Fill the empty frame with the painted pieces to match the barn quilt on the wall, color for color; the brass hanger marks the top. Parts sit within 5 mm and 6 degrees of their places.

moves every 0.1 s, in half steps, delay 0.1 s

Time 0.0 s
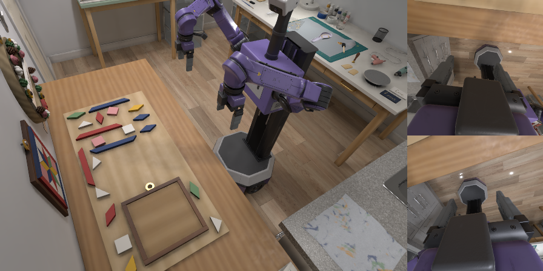C550 R489672506500600500458500591094e520629583 L533657404500600500458500591094e610633414

hold
R500496500 L500496500
R500486500e500486500 L500484500e500486500
R500468500e500468500 L500468500e500470500
R500450500e500452500 L500450500e500452500
R501436501e501442499 L501436501e499440504
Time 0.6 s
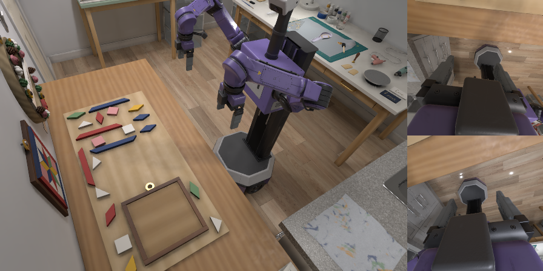C550 R489670506500600500458500591094e520627583 L533655404500600500458500591094e610632415

R501432501e503440497 L501432501e497436506
R500436500e501440499 L500436500e499438504
R500436500e501440499 L500438500e499440501
R500440500e500440500 L500440500e500440500
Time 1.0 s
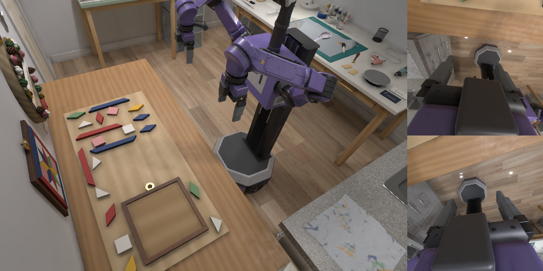C550 R489660506500600500458500591094e521618583 L533645404500600500458500591094e610622415

R500440500e500440500 L500440500e500440500
R500440500e500440500 L500440500e500440500
R500440500e500440500 L500440500e500440500
R500440500e500440500 L500440500e500440500
